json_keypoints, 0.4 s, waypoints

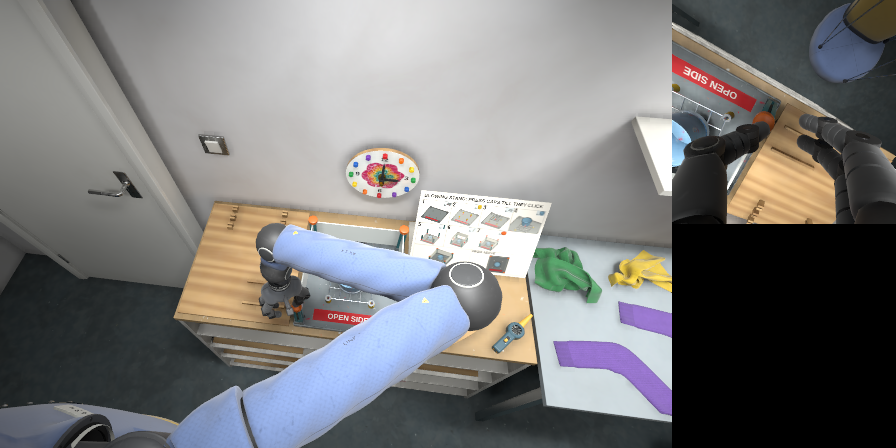R 522 -298 178, -1 2 -100, -43 90 2, 37, tips 0 -30 177, 15 29 178, -15 29 178. Base. Camera 131 -499 1312, 52 6 -85, 11 -99 0
{"arm": {"points": [523.2, -300.4, 297.9, 534.1, -324.0, 177.4, 509.9, -272.6, 178.5], "thumb": [0.0, -30.5, 176.6], "index": [15.2, 28.7, 177.7], "middle": [-15.2, 28.9, 178.0]}, "base": [0.0, 0.0, 0.000]}

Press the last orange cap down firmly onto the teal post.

{"arm": {"points": [521.8, -299.9, 292.7, 532.6, -323.4, 172.1, 508.4, -271.8, 173.4], "thumb": [0.0, -29.8, 176.5], "index": [15.2, 28.9, 177.7], "middle": [-15.2, 28.4, 177.9]}}
